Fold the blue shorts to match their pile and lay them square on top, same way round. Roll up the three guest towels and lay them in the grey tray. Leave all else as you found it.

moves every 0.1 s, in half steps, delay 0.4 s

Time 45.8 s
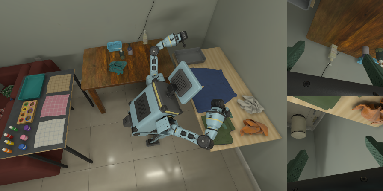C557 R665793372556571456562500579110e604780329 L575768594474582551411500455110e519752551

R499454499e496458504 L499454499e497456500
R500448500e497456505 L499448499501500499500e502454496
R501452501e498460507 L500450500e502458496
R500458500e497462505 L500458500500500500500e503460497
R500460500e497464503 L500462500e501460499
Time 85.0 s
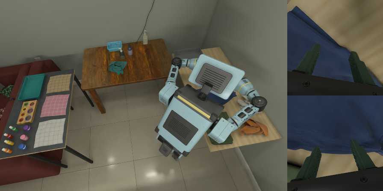C557 R689820468500600500570500572056e710754393 L647819504500600500570500572056e572767518

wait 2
B500501499
B500504496
B499508491
B498512485
B498516480
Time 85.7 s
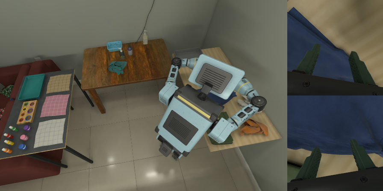C557 R688820468500600500569500573056e709754394 L647820506500600500569500573056e572767518

B497520477
B497523473
B497526468
B497529465
B496531462
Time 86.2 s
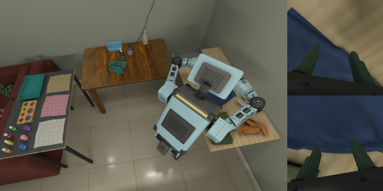C557 R688820466500600500572500570056e706754391 L649819506499600500572500570056e573767522

B496533460
B496536458
B496537456
B496537455
B496538454
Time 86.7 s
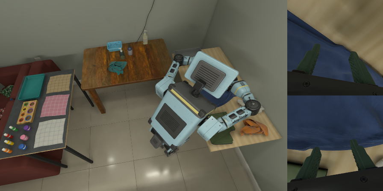C557 R685820462500600500580500560056e694754385 L652820506499600500580500560056e579767531

B496537455
B496537456
B496536457
B496535458
B496533461
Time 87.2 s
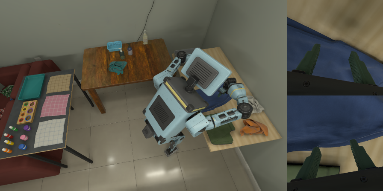C557 R681820456500600500589500546056e677754379 L656819505500600500589500546056e589767542

B496530464
B496527467
B497524470
B498521474
B498518478
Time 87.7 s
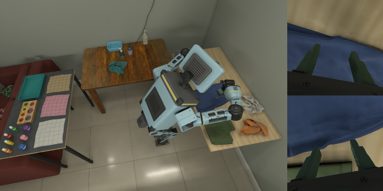C557 R677820451500600500595500531056e660754376 L660819504500600500595500531056e599767552

B498514483
B498510488
B499506493
hold
hold
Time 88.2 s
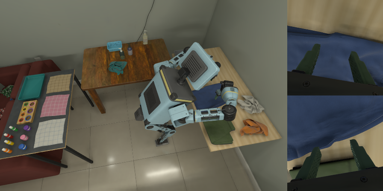C557 R673820448500600500598500520056e647754375 L662820503500600500598500519056e608767557

hold
hold
hold
hold
hold
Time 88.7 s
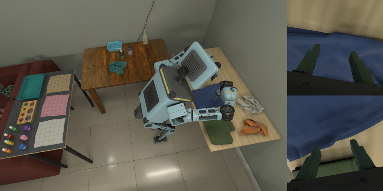C557 R673820448500600500598500518056e646754375 L663820503500600500598500518056e609767558

R501516499 L501516499
R501532499 L503532495
R502546496 L505546493
R503552495500502500500 L505552493500502500500
R503558495 L505556493
R503560497 L506558492
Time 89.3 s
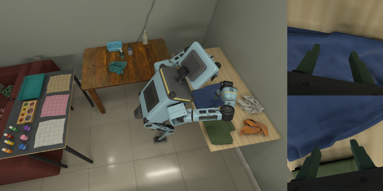C557 R673821448500600500598500518056e646755375 L663821502500600500598500518056e609768558

R503558497 L506558492e506524492
R503554497500502500500 L505554493e505520493
R502546496 L505546493e503520495
R500536497 L503536495499502499500
R501520499 L502520496
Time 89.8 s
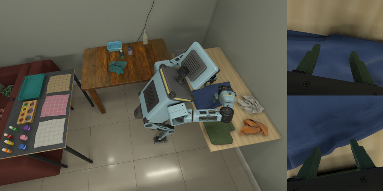C557 R673836447500600500599500517056e648763376 L664835500500600500599500517056e611776556

L501506499500500500500
L500500500500500500497
L500500500500500500509
hold
hold
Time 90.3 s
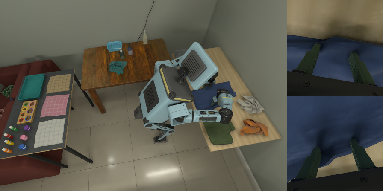C557 R674847446500600500599500516056e649769376 L665846499500600500599500516056e612780554

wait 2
R500502500 L500502500
R500506500 L500506500
R500508500 L500508500
R501508499 L500508500
R501506499 L500510500
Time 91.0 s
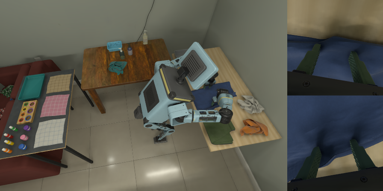C557 R674847446500600500599500516056e649769376 L665846499500600500599500516055e612781554

R500504500500500500497 L499510501
R500504500500500500496 L499510501
R500506500
R500508500500500500503 L500508500
R501510501
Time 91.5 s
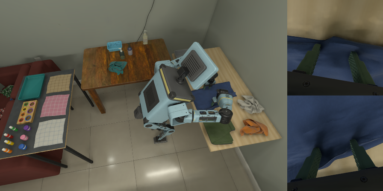C557 R674848446500600500599500516055e649770376 L665848499500600500599500516055e613782554

R500510500 L499510501
hold
hold
hold
hold
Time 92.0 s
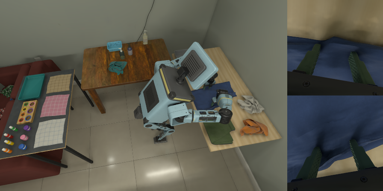C557 R674849446500600500599500516055e649770376 L665849499500600500599500516055e612782554

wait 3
R500508500500500500495 L499508501501500501494
hold
hold
R500510500 L501510501
R500510500500500500493 L501510501500500500494
R500508500
R501508499500500500494 L499510501500500500494
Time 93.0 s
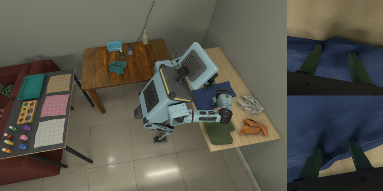C557 R674849446500600500599500516050e649770376 L665849499500600500599500516049e613782554

hold
R500510500499500499494 L500510503501500501494
hold
R503508500500500500493 L501510501501500501493
hold
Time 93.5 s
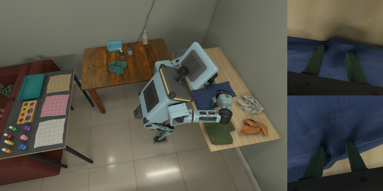C557 R674849446500600500599500516039e649770376 L665849499501600500599499516039e612782554

R501510499500500500494 L500510500499500501493
hold
R501508499500500500493 L499510501501500501493
hold
R501510499500500500494 L499510501500500500490
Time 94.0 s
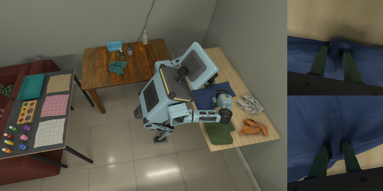C557 R674849446500600500599500516028e649770376 L665849499500600500599500516028e613782554

L499510501500500500490
R501508499499500501494 L500510503501500501493
R501510499499500501494 L501510501500500503493
R501510499500500500494 L501510501500500503493
R501510499499500499494
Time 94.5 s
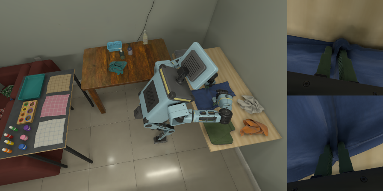C557 R674849446500600501599500516013e649770376 L665848499501600500599499516013e612782554

R501510499499500499495 L500510503500500500495
L500510503500500500495
L500510503501500501495
R501508499
hold
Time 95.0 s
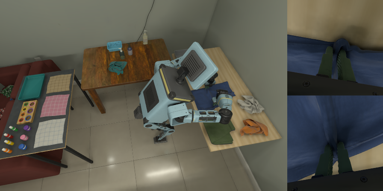C557 R674849446500600500599500516011e649770376 L665848499500600500599500516011e613782554

R501510499
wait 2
R501494499 L500496503
R501478499499500501500 L500480503
R500468500 L499472501
R500464500 L500468500
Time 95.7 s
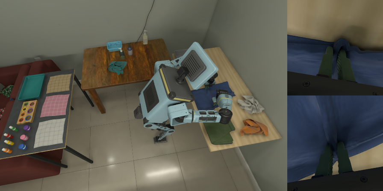C557 R674849446501600500599499516011e649770376 L665848499500600500599500516011e613782554

R500464500501500501500 L500464500
R500464500 L500464500
R500466500 L500466500
R500466500 L501466501e497476503
R501462501 L501462501
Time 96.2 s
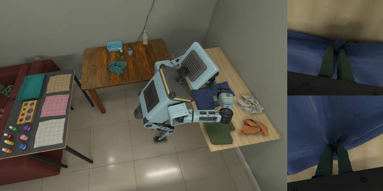C557 R674842446500600500599500516011e648767376 L665842499500600500599500516009e612780554

R503458500 L503458500
R503458500499500499500 L503458500501500499500
R504458499 L503458500
R503458500 L503456500499500499500
R504458502501500499500 L504458502499500499500
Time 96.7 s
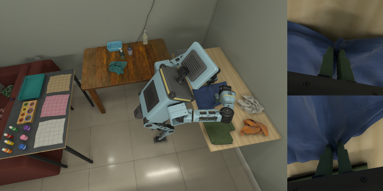C557 R674832446500600500599500516011e648762375 L665832499500600500599500516009e612774555

R504458502e493474498 L504458502
R503458500 L503456500501500499500
R503458500499500499500 L503458500
R503460500 L504458502
R504458502e497490503 L504458502499500499500e497474497
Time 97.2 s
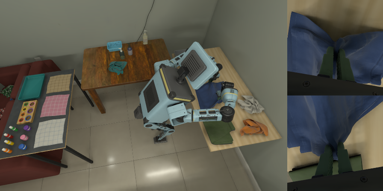C557 R675820446501600500599499516011e646757374 L666820499501600500599499516009e612769554

R504458502501500499500e493478501 L503458500500500497500
R503458500e493474504 L503456500
R503456500500500497500 L503456500
R504460499 L504458502
R506458500 L506458500500500497500
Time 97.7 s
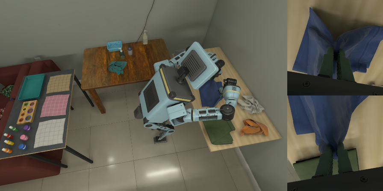C557 R676809447502600500599498516011e645752375 L668808499503600501599497516009e612763553

R503458500 L503456500
R501458501500500497500 L503456500
R503458500 L503456500
R506458500 L503458500500500497500
R504458502 L504458502
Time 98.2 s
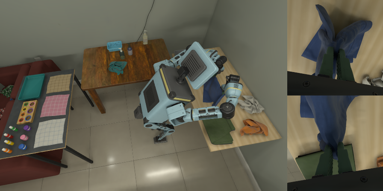C557 R678797447503600501599497516011e643746376 L669797500504600501599496516009e612757551

R503458500500500497500 L504456502
R503458500 L503456500e497472487
R503458500 L503456500501500499500e491460487
R503458500 L504458502e489462488
R503462500 L503460500500500497500e492470488
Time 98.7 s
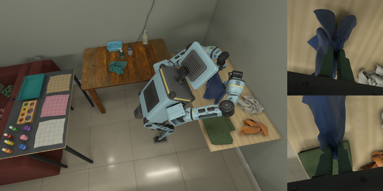C557 R678785447505600501599495516011e641741378 L670785500506600501599494516009e612752549

R503476500 L501476499
L500492500
L501498501
R500500500
hold
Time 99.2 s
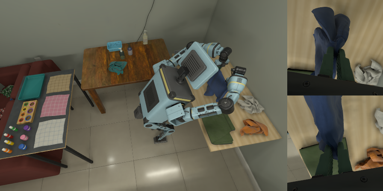C557 R679774447506600501599494516011e639737380 L670774500507600502599493516008e610743545

hold
hold
hold
hold
hold
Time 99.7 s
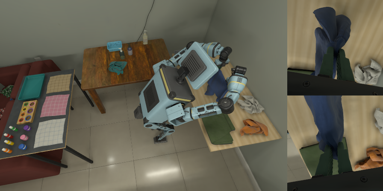C557 R680774447506600501599494516011e639737381 L671773500507600502599493516008e610743545

hold
hold
hold
hold
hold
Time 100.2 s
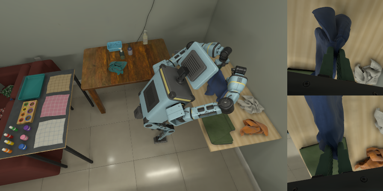C557 R680774447506600501599494516011e639737381 L671773500507600502599493516008e610743545

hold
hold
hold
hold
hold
